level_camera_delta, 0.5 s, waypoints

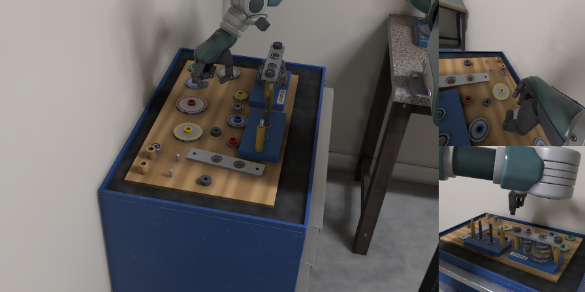R 10 712 1126, 6 99 -13, -90 -1 -44, 17, tips 16 24 107, 17 69 108, 6 43 75, -10 40 66, -21 39 60. Base. Camera 831, 2 62 78, 100 -3 0

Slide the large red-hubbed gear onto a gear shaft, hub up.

R451549560494497498499t500501500i500500500m500500500r500500500l500500500 B500500500
